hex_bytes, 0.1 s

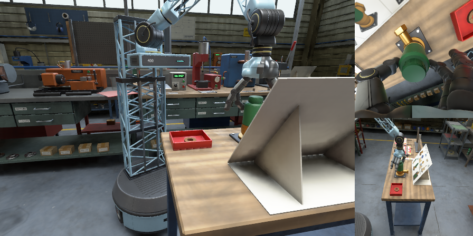R 288 148 627, 1 100 0, -90 1 45, 64, tips 0 -44 172, 30 94 176, 0 43 174, -30 96 176. Camera 287, 0 29 96, 100 0 0

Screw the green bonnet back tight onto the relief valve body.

7FE80480180C8008EEAD4800800800800800800800800800800800800
